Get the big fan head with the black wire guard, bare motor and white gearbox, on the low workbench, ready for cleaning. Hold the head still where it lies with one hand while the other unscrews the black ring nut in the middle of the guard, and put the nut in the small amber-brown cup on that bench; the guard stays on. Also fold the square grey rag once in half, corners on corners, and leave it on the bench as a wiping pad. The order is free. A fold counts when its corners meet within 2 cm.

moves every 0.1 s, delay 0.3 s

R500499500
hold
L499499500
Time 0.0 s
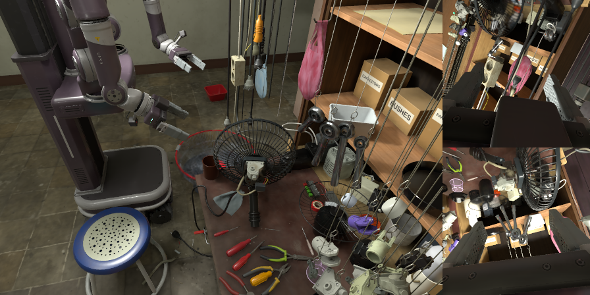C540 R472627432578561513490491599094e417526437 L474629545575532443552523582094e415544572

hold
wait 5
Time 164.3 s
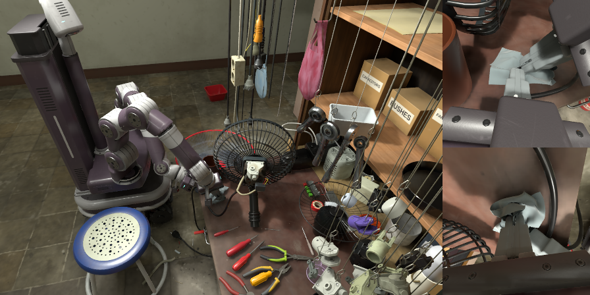C540 R496724446527590533407534484002e434625448 L493723453590539482480500402000e414649501

hold
hold
hold
hold
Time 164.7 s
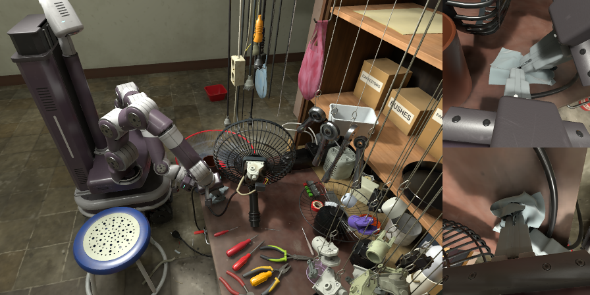C540 R496724446527590533407534484002e434625448 L493723453590539482480500402000e414649501

hold
hold
hold
hold
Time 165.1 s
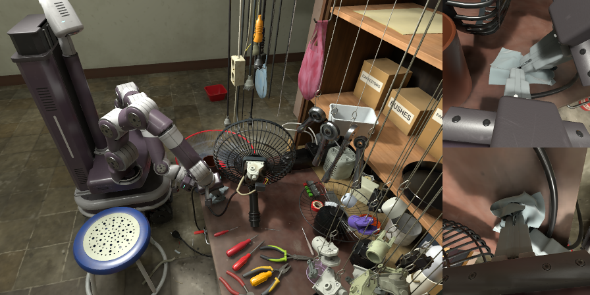C540 R496724446527590533407534484002e434625448 L493723453590539482480500402000e414649501

hold
hold
hold
hold
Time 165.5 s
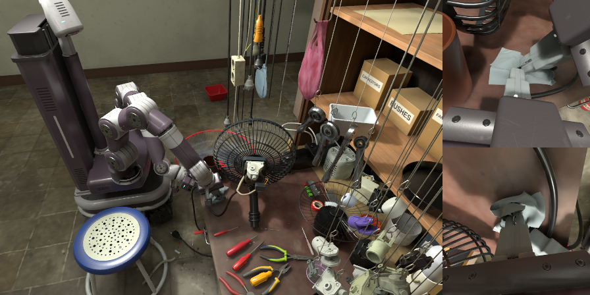C540 R496724446527590533407534484002e434625448 L493723453590539482480500402000e414649501

hold
hold
hold
hold
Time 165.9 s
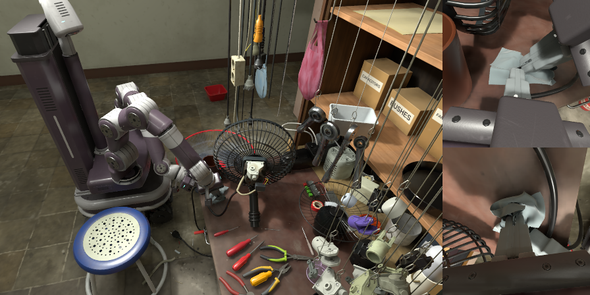C540 R496724446527590533407534484002e434625448 L493723453590539482480500402000e414649501

hold
hold
R509493499500501497500
R518487498501502495500
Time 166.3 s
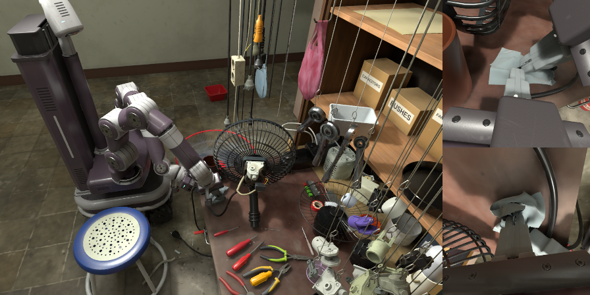C540 R496724446527590533407534484002e434625448 L493723453590539482480500402000e414649501

R520482498501504495500
R517479499501505495500
R516476500501505495500
R513478500502505496500
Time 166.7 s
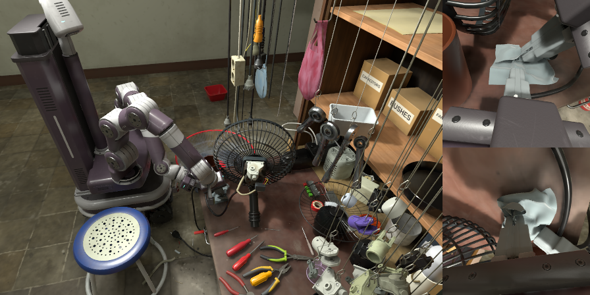C540 R502720445533589533409539487002e435625448 L493723453590539482480500402000e414649501

R508486500
hold
R500499500
hold
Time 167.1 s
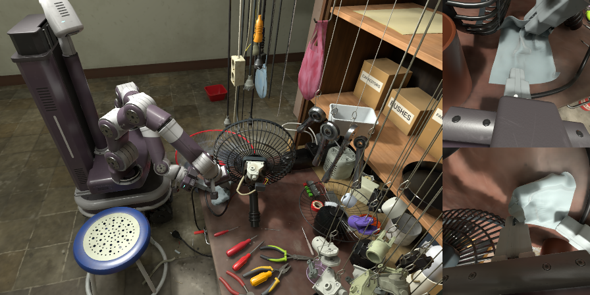C540 R507712445540586532410544494002e433623450 L493723453590539482480500402000e414649501

hold
hold
hold
hold
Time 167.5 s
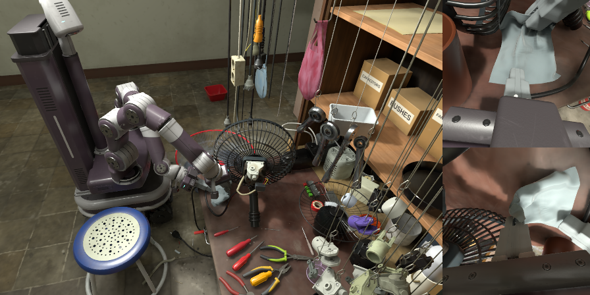C540 R507711445540586532410544494002e433623450 L493723453590539482480500402000e414649501

hold
hold
hold
hold
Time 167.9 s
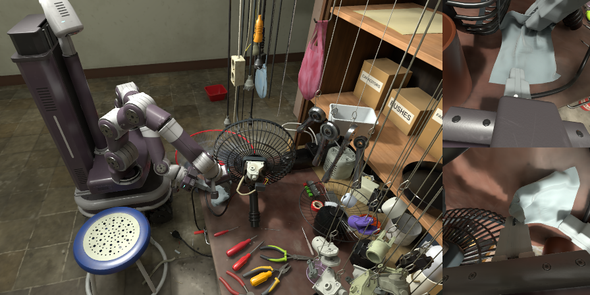C540 R507712445540586532410544494002e433623450 L493723453590539482480500402000e414649501

hold
hold
hold
hold
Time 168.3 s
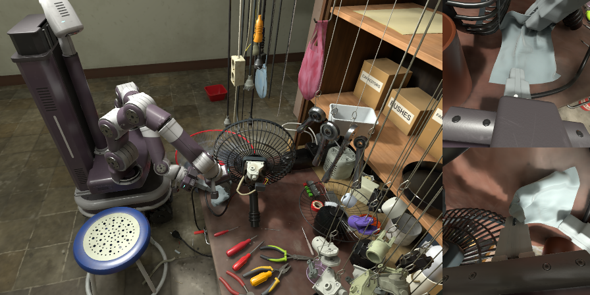C540 R507712445540586532410544494002e433623450 L493723453590539482480500402000e414649501

hold
hold
hold
hold
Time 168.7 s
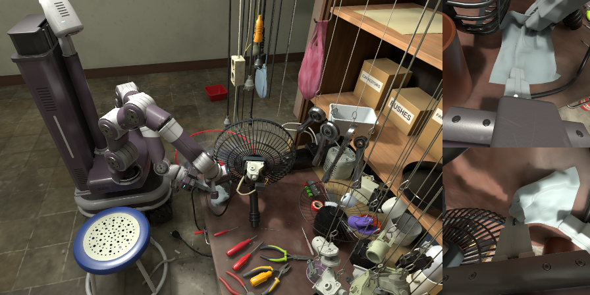C540 R507712445540586532410544494002e433623450 L493723453590539482480500402000e414649501

hold
hold
hold
L500496499500499500500
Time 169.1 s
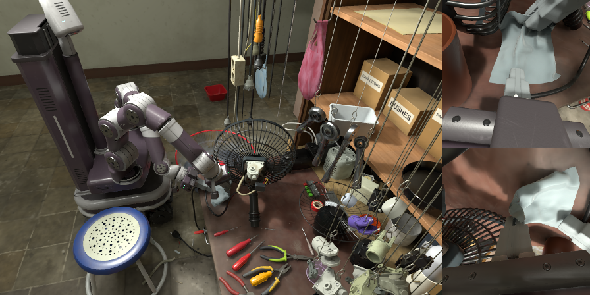C540 R507712445540586532410544494002e433623450 L493723453590539482480500402000e414649501

L500491497500497500530
L502489493500494500500
L504493491500492500540
L506496490500491500500
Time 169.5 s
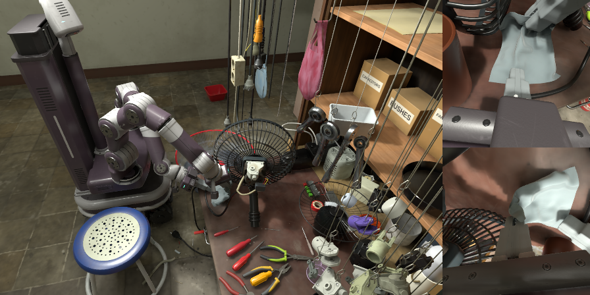C540 R507712445539586533410544494002e433623450 L493721452591539484482500402009e414649501

L505497490500491500519
L505497489500491500500
L504498490500492500500
L502499495500495500500
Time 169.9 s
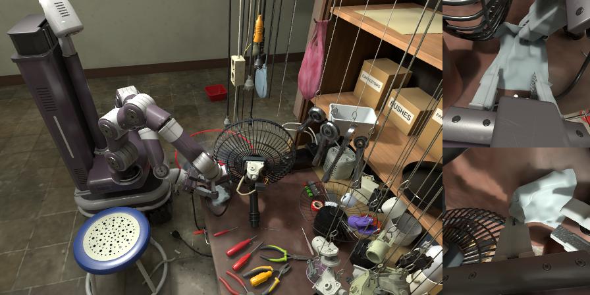C540 R507712445540586532410544494002e433623450 L495720448592539495495500400068e414653496

L500499499
hold
hold
hold
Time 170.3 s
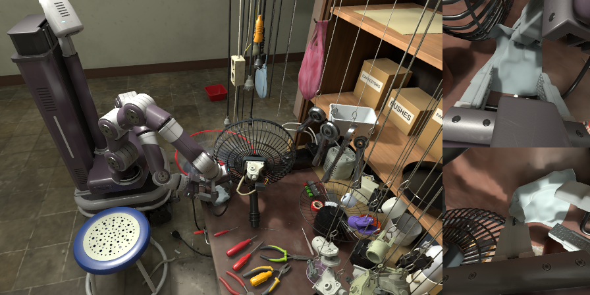C540 R507712445540586532410544494002e433623450 L496719446592540503503500400068e414658493

hold
hold
hold
hold
hold
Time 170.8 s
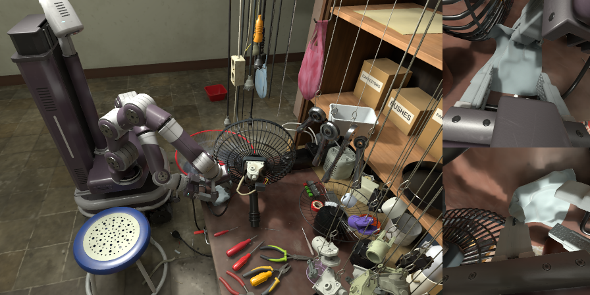C540 R507712445540586532410544494002e433623450 L496719446592539503503500400068e414658493

hold
hold
hold
hold
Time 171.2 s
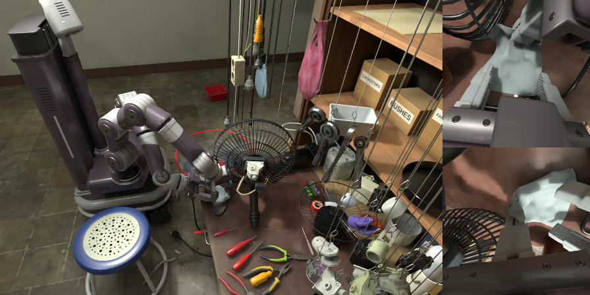C540 R507712445540586532410544494002e433623450 L496719446592539503503500400068e414658493

hold
hold
hold
hold
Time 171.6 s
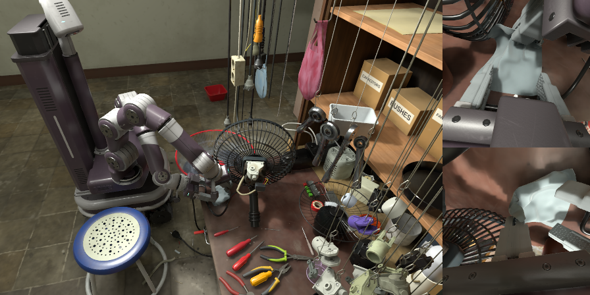C540 R507712445540586532410544494002e433623450 L496719446592539503503500400068e414658493

hold
hold
hold
hold
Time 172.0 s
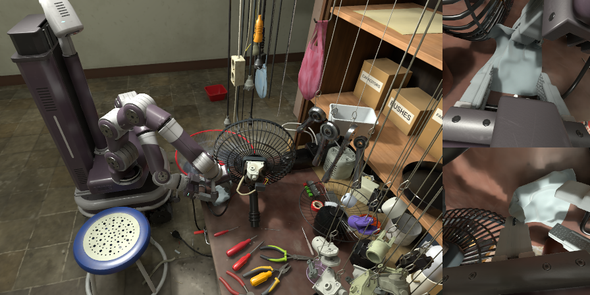C540 R507712445540586532410544494002e433623450 L496719446592539503503500400068e414658493

hold
hold
hold
hold
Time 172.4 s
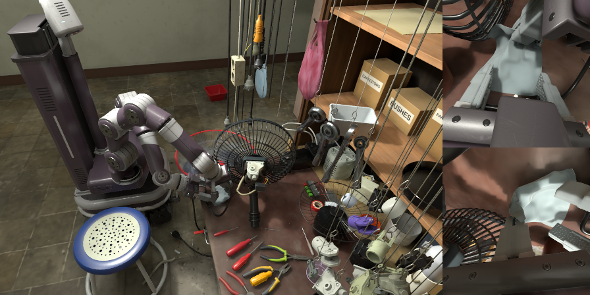C540 R507712445540586532410544494002e433623450 L496719446592539503503500400068e414658493

hold
hold
hold
hold
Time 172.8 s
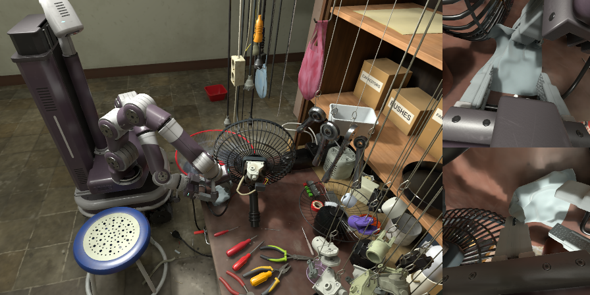C540 R507712445540586532410544494002e433623450 L496719446592539503503500400068e414658493

hold
hold
hold
hold
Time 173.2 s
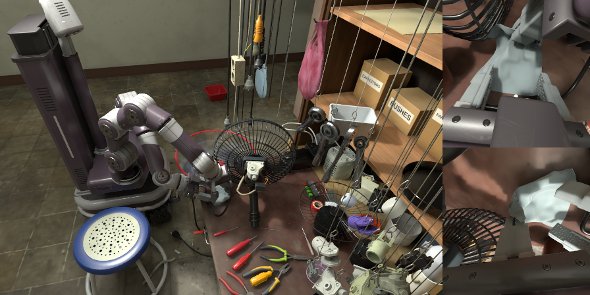C540 R507712445540586532410544494002e433623450 L496719446592539503503500400068e414658493

hold
hold
hold
hold
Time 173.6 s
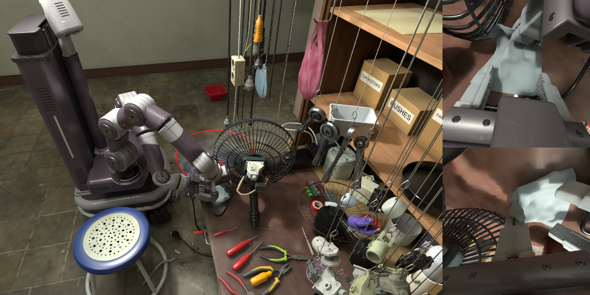C540 R507712445540586532410544494002e433623450 L496719446592539503503500400068e414658493

hold
hold
hold
hold
hold
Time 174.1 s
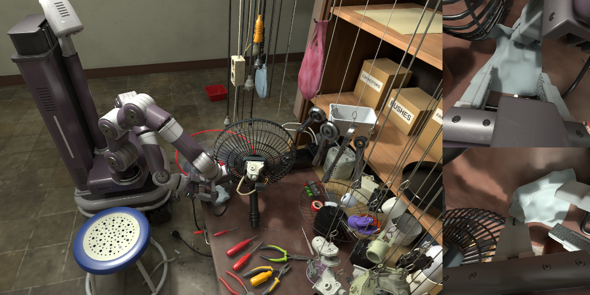C540 R507712445540586532410544494002e433623450 L496719446592539503503500400068e414658493

hold
hold
hold
hold
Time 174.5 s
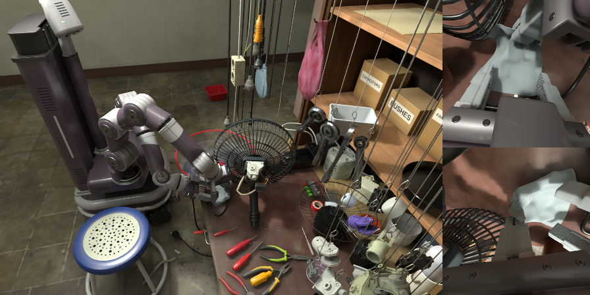C540 R507712445540586532410544494002e433623450 L496719446592539503503500400068e414658493

hold
hold
hold
hold
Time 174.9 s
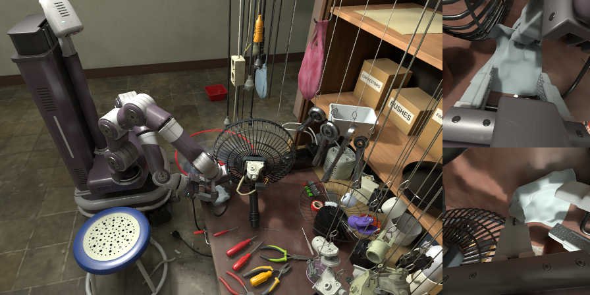C540 R507712445540586532410544494002e433623450 L496719446592539503503500400068e414658493

hold
hold
hold
hold
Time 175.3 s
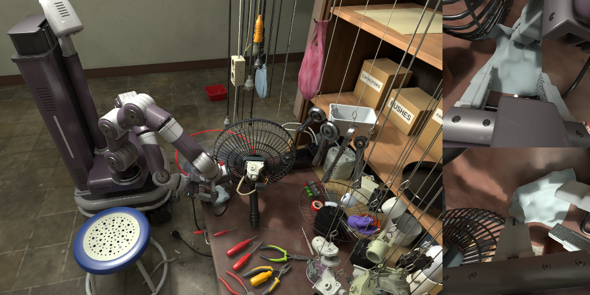C540 R507712445540586532410544494002e433623450 L496719446592539503503500400068e414658493

hold
hold
hold
hold
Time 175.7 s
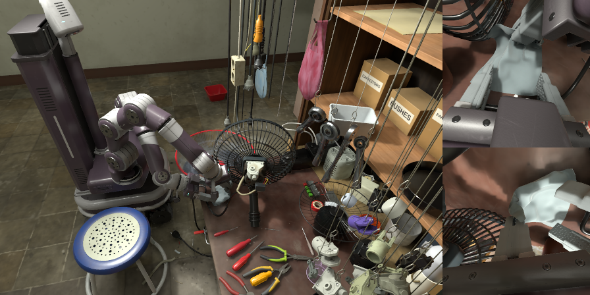C540 R507712445540586533410544494002e433623450 L496719446592539503503500400068e414658493

hold
hold
hold
hold
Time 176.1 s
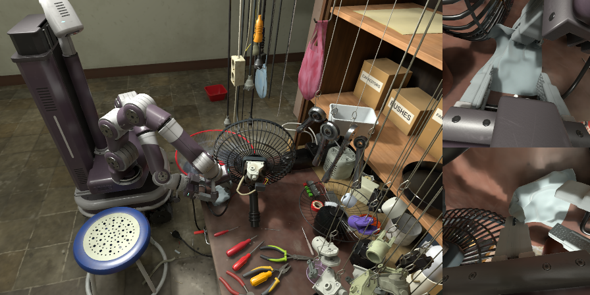C540 R507712445540586532410544494002e433623450 L496719446592539503503500400068e414658493

hold
hold
hold
hold
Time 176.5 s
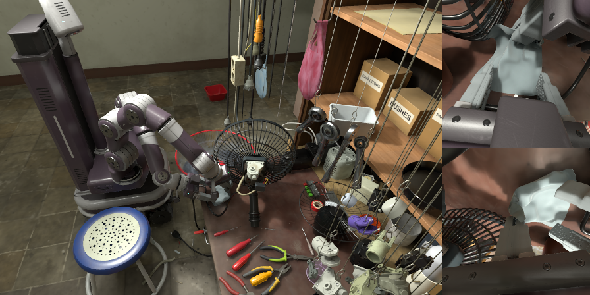C540 R507712445540586532410544494002e433623450 L496719446592539503503500400068e414658493

hold
hold
hold
hold
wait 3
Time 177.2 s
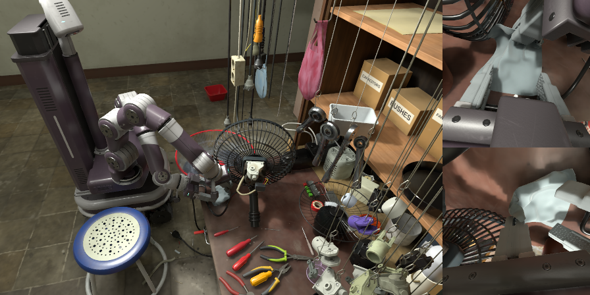C540 R507712445540586532410544494002e433623450 L496719446592539503503500400068e414658493

hold
hold
L501502501
R500500500 L503504501
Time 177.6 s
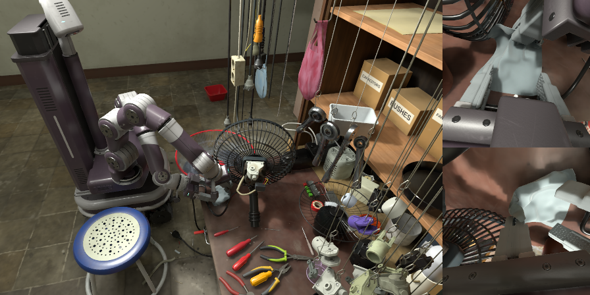C540 R507712445540586532410544494002e433623450 L496719446592539503503500400068e414658493

R500502500 L505506502
R500504500501500500500 L507505502
R499504501 L507505503
R499504501 L505505503
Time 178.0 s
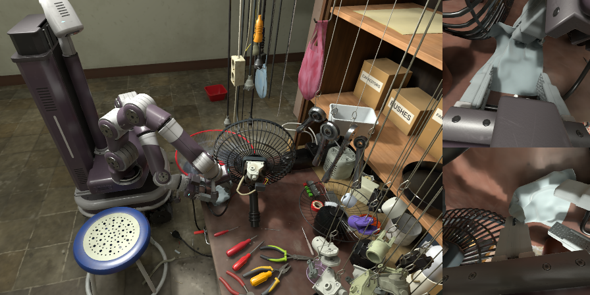C540 R508712445540586533410544494002e433623449 L497721446592540503503500400068e415659493

L502503502
R500500500
L500502501
hold
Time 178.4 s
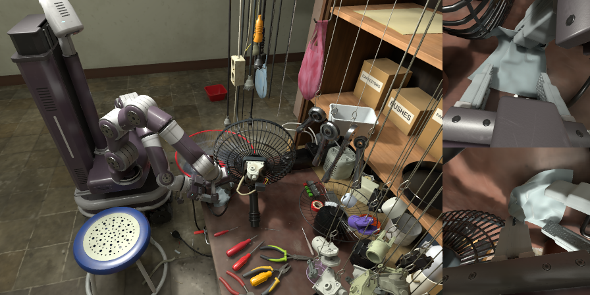C540 R507714445539586533410544494002e434624449 L500723447592539503503500400068e417661493

hold
hold
hold
hold
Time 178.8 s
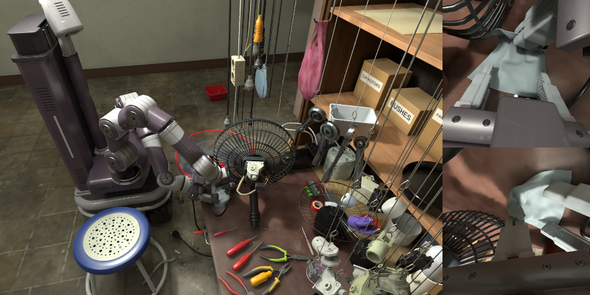C540 R507714445539586533410544494002e434624449 L500723447592539502503499400068e417661493

hold
L500502501500500500506
hold
hold
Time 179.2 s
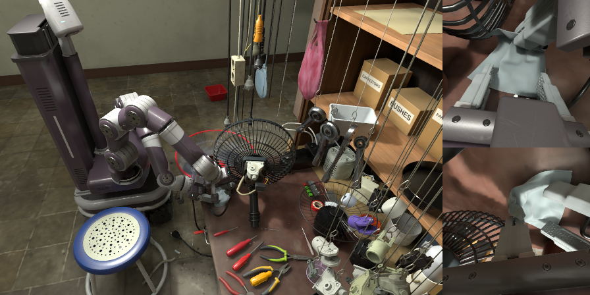C540 R507714445539586533410544494002e434624449 L500723447592539502503499400068e417661493

hold
R499499500 L500501501501500501506
R498500501
R496501501500500501500 L499501500500500501506
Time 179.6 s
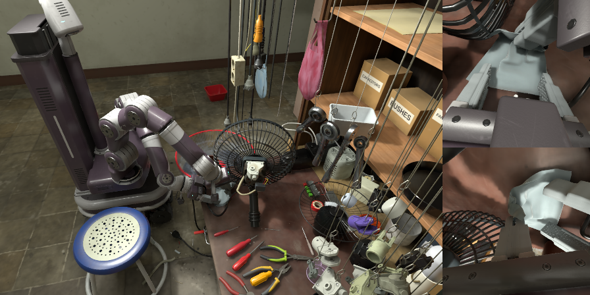C540 R507714445539586533410544494002e434624449 L500723447592538502503499400074e417661493

R494502501500501502500
R492502501500501502500
R492502501500501502500
R493501501
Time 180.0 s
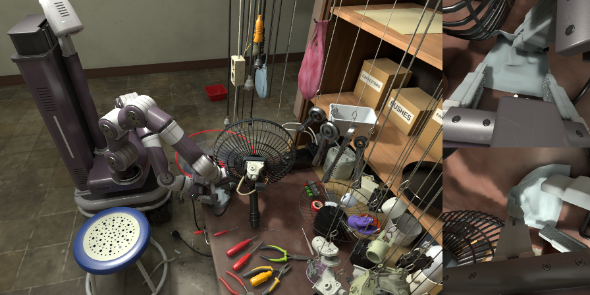C540 R506715445539586533410543494002e434624449 L500723447592539502503499400086e417661493

R496500501
hold
hold
hold
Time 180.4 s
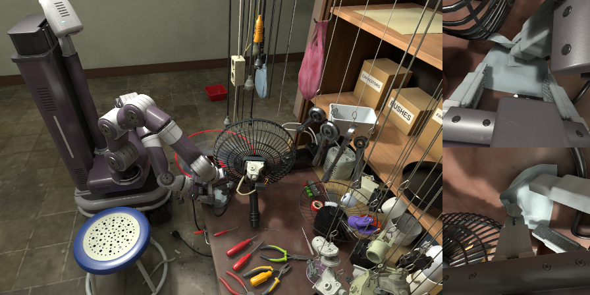C540 R503716446537587533409541495002e432623449 L500723447592539503503499400086e417661493

hold
hold
hold
hold
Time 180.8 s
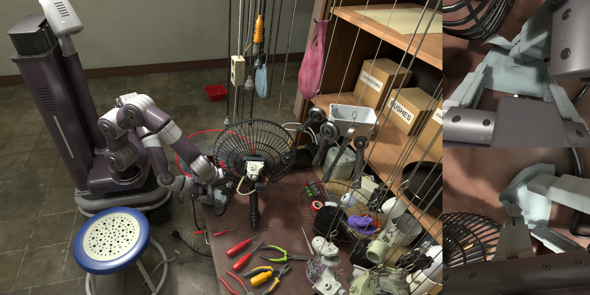C540 R503716446537587533409541495002e432623449 L500723447592539503503499400086e417661493

hold
hold
hold
hold
